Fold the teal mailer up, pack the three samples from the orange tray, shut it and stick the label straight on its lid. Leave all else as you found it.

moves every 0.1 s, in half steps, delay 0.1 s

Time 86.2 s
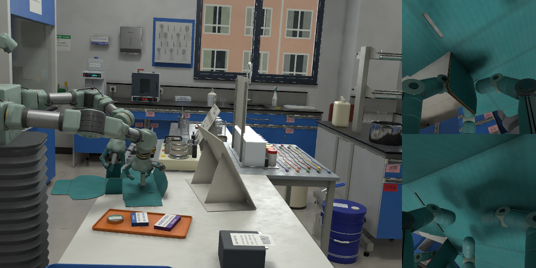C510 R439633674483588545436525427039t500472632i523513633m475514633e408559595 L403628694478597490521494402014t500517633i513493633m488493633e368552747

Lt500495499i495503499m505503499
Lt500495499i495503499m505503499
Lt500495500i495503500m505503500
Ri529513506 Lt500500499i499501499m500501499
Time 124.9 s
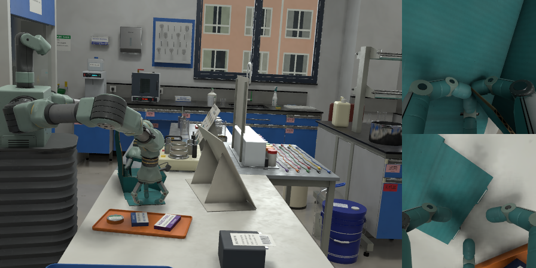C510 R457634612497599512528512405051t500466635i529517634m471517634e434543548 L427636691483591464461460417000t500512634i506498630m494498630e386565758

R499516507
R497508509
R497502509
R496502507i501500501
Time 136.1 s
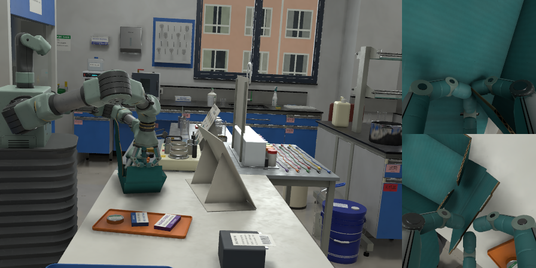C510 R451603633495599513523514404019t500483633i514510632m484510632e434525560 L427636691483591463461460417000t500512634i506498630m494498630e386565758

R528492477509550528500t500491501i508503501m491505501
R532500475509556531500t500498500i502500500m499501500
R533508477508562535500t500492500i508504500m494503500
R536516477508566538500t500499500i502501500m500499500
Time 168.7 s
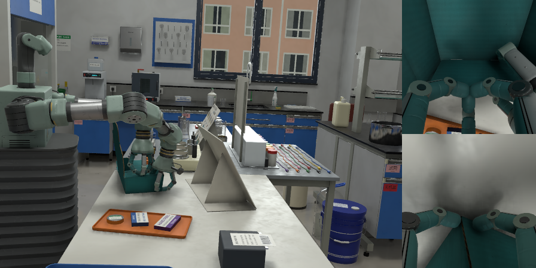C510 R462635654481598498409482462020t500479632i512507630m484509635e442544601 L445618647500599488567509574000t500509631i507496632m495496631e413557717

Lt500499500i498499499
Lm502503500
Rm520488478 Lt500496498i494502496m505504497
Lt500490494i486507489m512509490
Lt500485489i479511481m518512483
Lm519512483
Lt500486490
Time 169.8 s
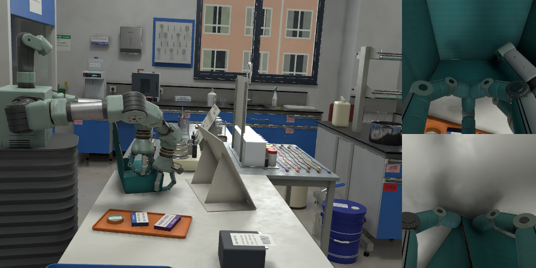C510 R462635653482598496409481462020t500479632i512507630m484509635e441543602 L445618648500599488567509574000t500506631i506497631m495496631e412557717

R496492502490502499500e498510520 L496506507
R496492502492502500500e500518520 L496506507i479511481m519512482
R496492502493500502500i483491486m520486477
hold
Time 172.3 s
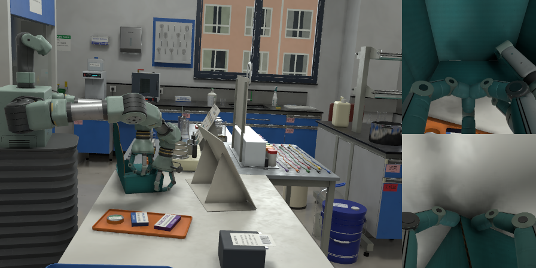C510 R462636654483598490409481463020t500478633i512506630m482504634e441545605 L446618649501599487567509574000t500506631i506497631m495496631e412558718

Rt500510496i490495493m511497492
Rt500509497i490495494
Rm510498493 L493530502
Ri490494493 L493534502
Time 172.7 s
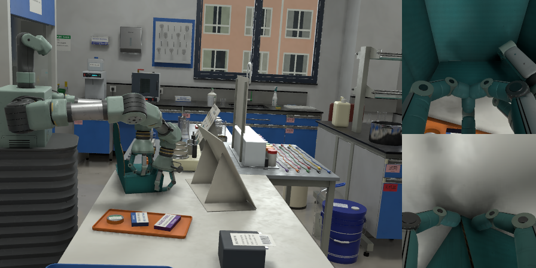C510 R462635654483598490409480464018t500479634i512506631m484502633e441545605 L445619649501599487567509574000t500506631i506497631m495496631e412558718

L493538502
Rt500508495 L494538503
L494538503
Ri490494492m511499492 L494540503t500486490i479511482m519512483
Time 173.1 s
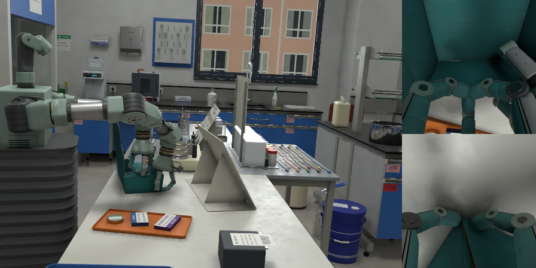C510 R462635654483598490409480464018t500479634i512506631m484502634e441545605 L446619648501599487567509574000t500506631i506497631m495496630e412559718

hold
L493540504
L493540504
Ri490493492m511500493
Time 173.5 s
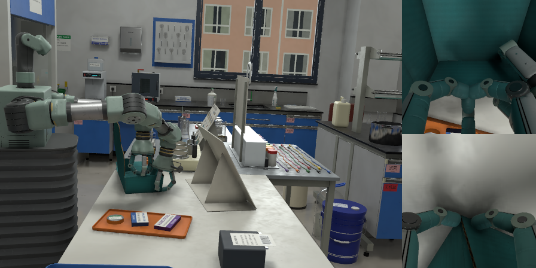C510 R462635654483598490409480464018t500479634i512505631m484502634e441545605 L446619648502599487567509574000t500506630i506497631m495496630e412559718

hold
hold
R497490497t500513492i486491487m516498488 L492538506
Rt500517489i481489482m521496483 L492536509
L492532509
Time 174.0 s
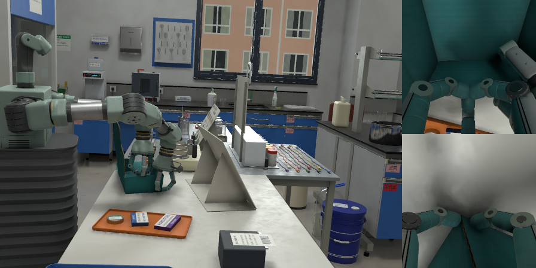C510 R462635654483598490409480464017t500480634i512503631m484502634e441545605 L446619648502599486567509574000t500506630i506497631m495496630e412559719

R496488496t500519487i479492485m524493480 L492530509
L492528506
Ri482495487 L493524504
hold
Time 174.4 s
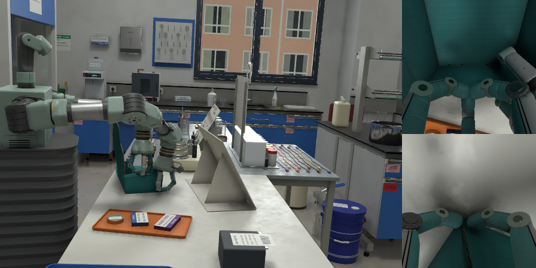C510 R462636654483598490409481464011t500482633i510501630m488503634e441545605 L445619649501599487567509574000t500506630i506497631m495496630e412558719

hold
R493488499 L496528502
L496530502
L496534502
L496536502
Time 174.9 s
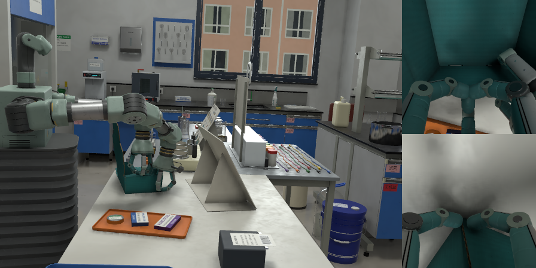C510 R462636653483598490409481464011t500482633i510501630m488503635e441545605 L445619650501599487567509574000t500506630i506497631m495496630e412558719

L496538502
L496540502
hold
hold
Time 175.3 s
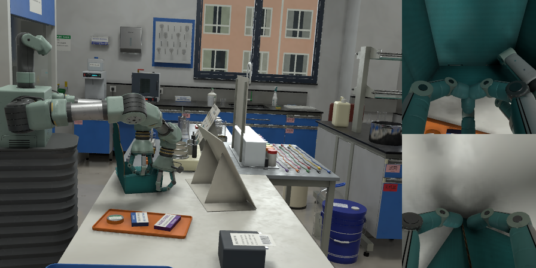C510 R462636653483598490409481464011t500482633i510501630m488503635e441545605 L445619649501599487567509574000t500506630i506497631m495496630e412559719

hold
R494490500t500515490i485496489m518494483
R497494500t500513491i487497491m515495485
R499496501t500511493i489498493m513496487
R499496501i490499494m512496488
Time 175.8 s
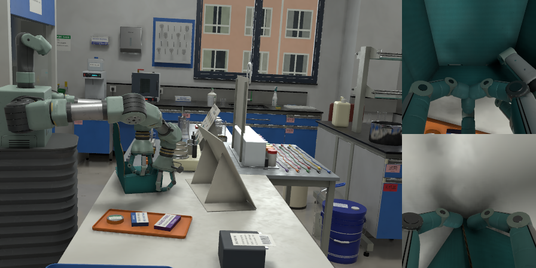C510 R463636653483598490409481464011t500482633i510501630m488504635e441546605 L445619649501599487567509574000t500506630i506497631m495496630e412559719

R499496501t500509494i491499495m511497489
Rt500508495m510496490
Rt500507495i492499496m510496490
Rt500507496
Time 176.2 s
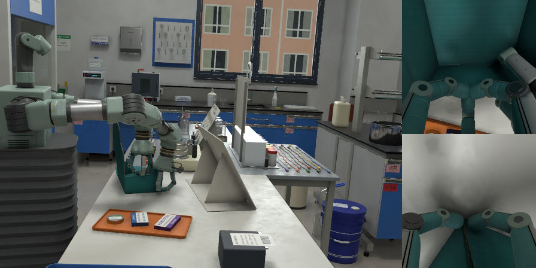C510 R463636654483598490409480464011t500483633i510502630m487505635e441546605 L445619649501599487567509574000t500506630i506497631m495496630e412559719

Rt500506496m509497491
hold
Ri493499496
hold
hold
L494540503
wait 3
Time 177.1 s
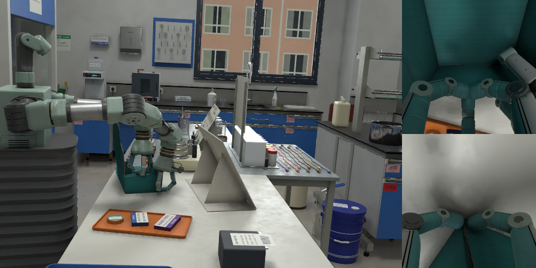C510 R463636654483598490409480464011t500483633i510502630m487505635e441546606 L445619650502599487567509574000t500506630i506497631m495496630e412559719

hold
hold
L496542502
hold
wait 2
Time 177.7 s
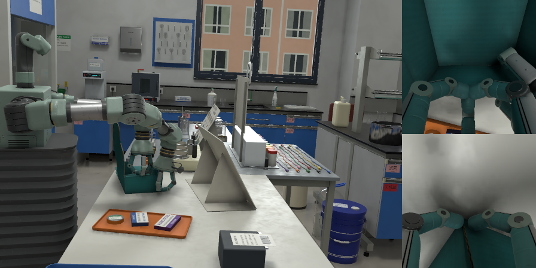C510 R463636654483598490409481464011t500483633i510502630m487505635e441546606 L445619649502599487567509574000t500506630i506497631m495496630e412559719

L497528500
L499516499
R497494500 L498504496
R497492500t500505497i492499496 L500494494
L500482494
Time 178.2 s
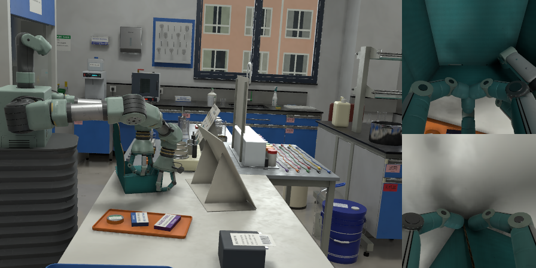C510 R463636654483598490409480464011t500484632i510502630m487505634e441546605 L445619649500599487567509574000t500506631i506497631m495496631e412558719

Rt500504498i493500497m507497493 L498474493
R496496493t500502499i494500498m506497495 L498476487m519512482
R498498484m505496495 L500484483i479511481
R502498472 L502494474
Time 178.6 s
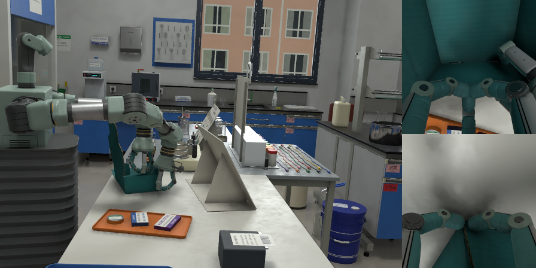C510 R463635653483598490409480464011t500484632i509503630m487506634e441545605 L445616647500599488567509574000t500506632i506498632m495497632e413556716

R502498474i495500497 L502496477
Rm507496494
L498498496
R496498499
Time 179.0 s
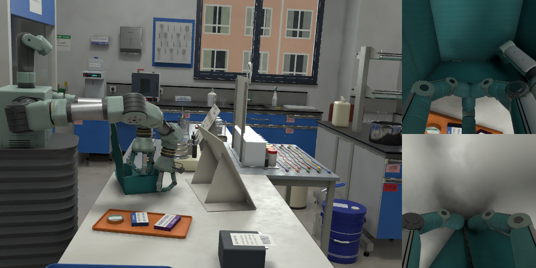C510 R464635650483598490409480464011t500484632i509503630m486506633e441544602 L446615644499599488567509574000t500506632i506498632m495497632e413555714

Lt500490492i484507486m514509487
Lt500494495i489504492m509506492
R498496490 L500498492t500499498i495501497m503503497
R502496463 L504498465501502501500t500501499i497499498m500502498
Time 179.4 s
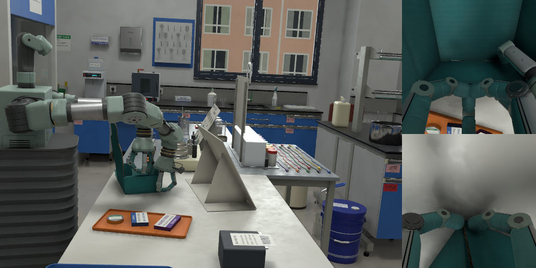C510 R464635650483598490409480464011t500484632i509503630m486506633e441544602 L446616644500599488567509574000t500507632i506498632m495497632e413556714

R506496436 L507498438502502504500m500502499
R508496422 L510496423i497500498
R510496423e504504438 L511496425
R510496432i494499497m507497496e505514443 L509496433
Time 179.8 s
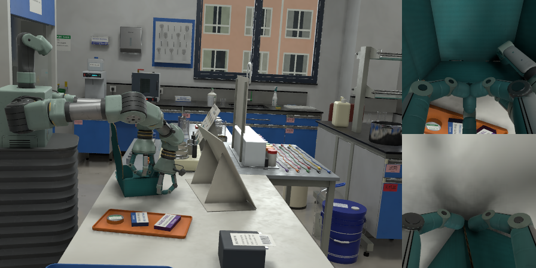C510 R465635640483598490409480464011t500484632i509503630m486506633e442543594 L448616635497599489567510574000t500509632i506497632m493497632e415555705

R507498440 L507498443
R505498455 L505498455t500498499
R502496466i494499496 L504498467
R500496480 L501496482
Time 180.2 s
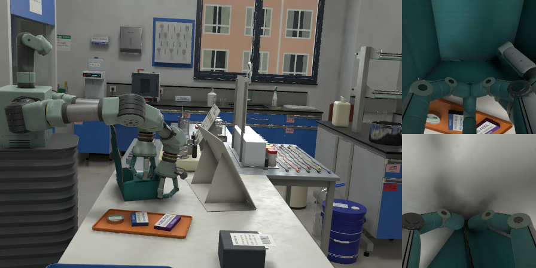C510 R467635630483598490409480464011t500484632i509503630m486506633e443544584 L450616625497599489567510574000t500509632i506497632m493497632e416555693

R500496489t500502500 L498496490
hold
Rm507498496
L497498500
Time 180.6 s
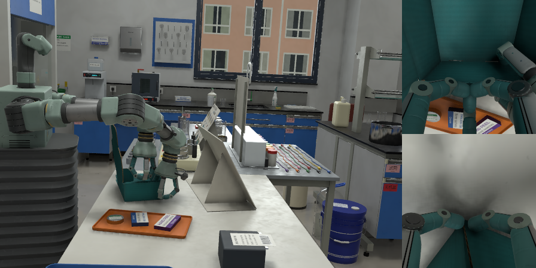C510 R468635628483598490409480464010t500484633i509503630m486506633e443543582 L450615623497599489567510574000t500509632i506497632m493497632e416555690

Lt500497499
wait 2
L497498503
R494496500 L496498504
R493496502
hold
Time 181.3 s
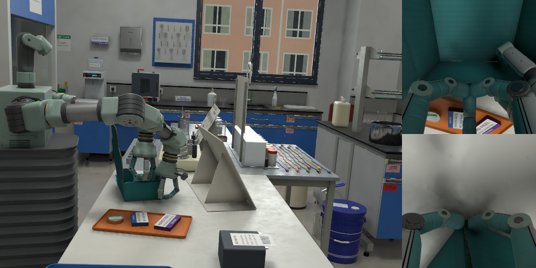C510 R467635628483598490409480464010t500484633i509503630m486506634e442543582 L450616623497599488567510574000t500508632i506496633m493497632e416555690

hold
hold
R499496501500498503500t500501499i496499497m505499497
Rt500501500i499500500m501500500
R500498503t500499500i501501500m499501500 Lm502502499
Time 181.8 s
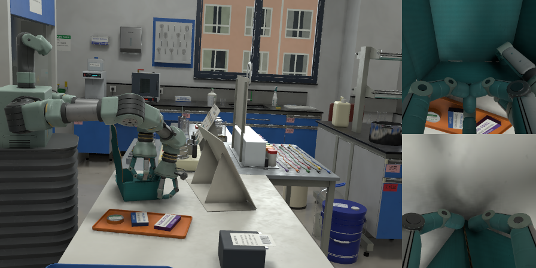C510 R467635628482598490409479463011t500484632i509503630m486506634e443543582 L450616623497599488567510574000t500508632i506496633m493497632e416555690

R499498501t500497500i502501500m498501500 Li496501498
Rt500496500i504502500m497502499
R497496500t500495500i504502500m497502499
Rt500498500m497502499
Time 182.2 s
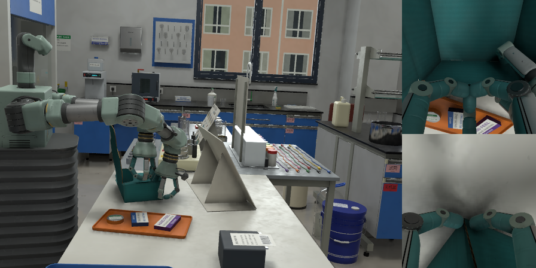C510 R467635628481598490410479463017t500481633i512504631m483507634e443544582 L450616623497599488567510574000t500508633i506496633m493497632e416555690

Ri502501499
Rm499501500 Lm503502498
hold
hold
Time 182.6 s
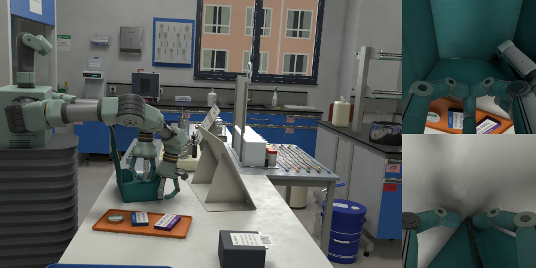C510 R467635628481598490410479463023t500480633i515506630m480509633e443544582 L450616623497599488567510574000t500508633i506496633m493497632e416555690

Ri499500499m501500500
R494494500504500501500
R493490499509498503500i498500500m502500500
R490488496513496504500i498500500
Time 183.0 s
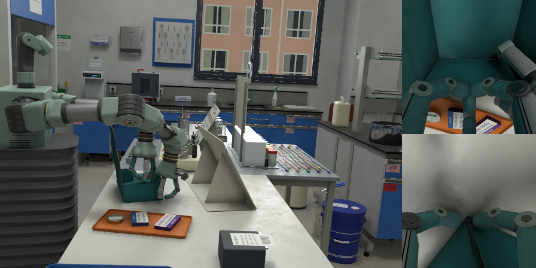C510 R467634628481598492410479463023t500480633i515506630m480509634e442544581 L450616623497599488567510574000t500508633i506496633m493497632e416555690

R489488497513496504500
Rm502500499
R494494500i498499499m503500499
R496496502
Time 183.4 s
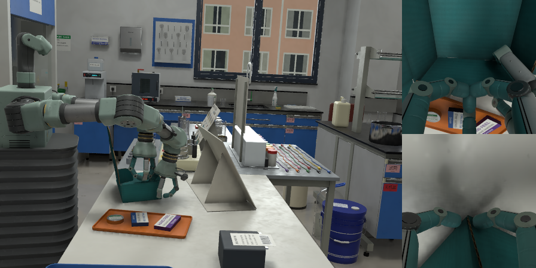C510 R466633627479598497411479460022t500480633i514506631m480509634e442544577 L450616622497599489567510574000t500508633i506496633m493497632e416555690

Rt500504500i500503502m504501498
Rt500505500i501503502m502501499
Rt500505500
Rt500504500
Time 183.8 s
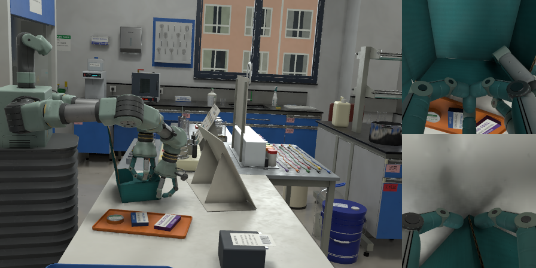C510 R466633627479598497411479460020t500484633i516508633m482510633e442544577 L450616623498599489567510574000t500508633i506496633m493497632e416555690

Rt500504500
Rt500504500
Rt500504500
Rt500504500
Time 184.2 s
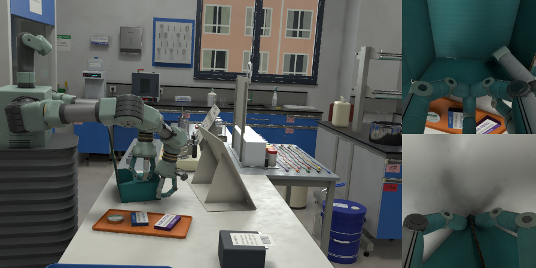C510 R466633627479598497411479460018t500488633i516509633m482510633e442544577 L450616623498599489567510574000t500508633i506496633m493497632e416555690

Rt500501499i496498498m505498498
Rt500506495i488493492m513493492
Rt500511490i481489485m520489485
Rt500513489i481489483m519490484
Rt500510493i486492489m512493491
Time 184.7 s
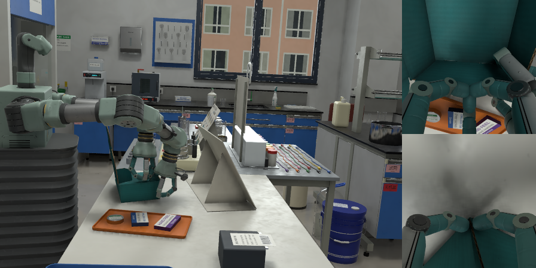C510 R466633627479598497411479460008t500492631i512506630m488507630e442544577 L450616623498599489567510574000t500508633i506496633m493497632e416555690

Rt500509493i487492490m511494492
hold
hold
hold
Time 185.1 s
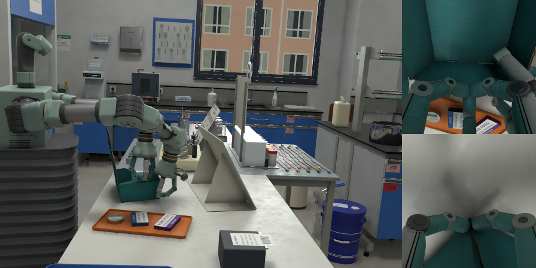C510 R466633627479598497411479460008t500492631i512506631m488507630e442544577 L450616623498599489567510574000t500508633i506496633m493497632e416555690

hold
R497500500 L496498502
R497504500 L492498500
R497510500 L490500499
R496510502 L486500497
R497510503 L486502497
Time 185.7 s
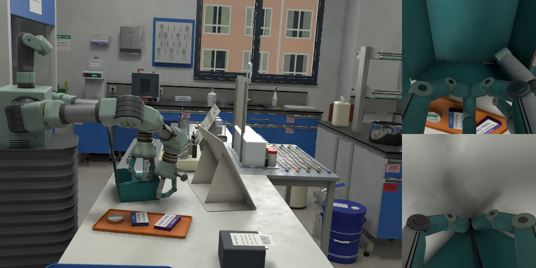C510 R466634627479598497411479460007t500492631i512506630m488507630e442545577 L449616622498599488567510574000t500508633i506496633m493497632e416555691

R497510503 L484502496500498500500
R497508500 L484502496
R497508500t500510492i486491489m512492492 L486502497
Rt500511490i485491487m513491490 L490502499
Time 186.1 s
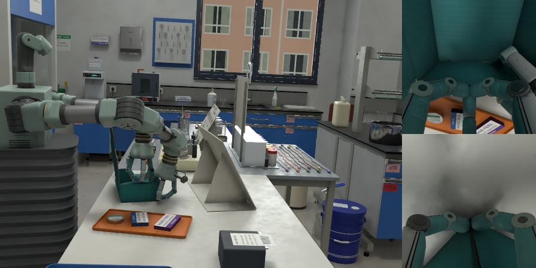C510 R466636627479598497411480460007t500492631i512506630m488507630e442545578 L447617621498599489566510574000t500508633i506496633m493497632e416556691

L494500500
hold
L496498502
hold
hold
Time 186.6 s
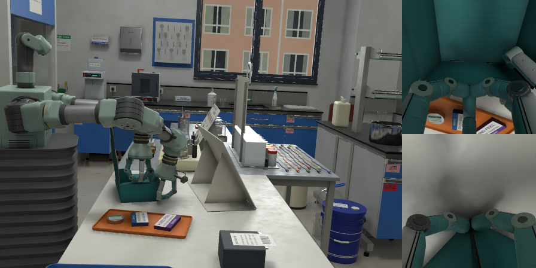C510 R466636627479598497411480460007t500492630i512505630m488507630e442546578 L446617621498599489566510574000t500508633i506496633m493497632e416556691

hold
L499498501
L499504501
L499508501
L499514501
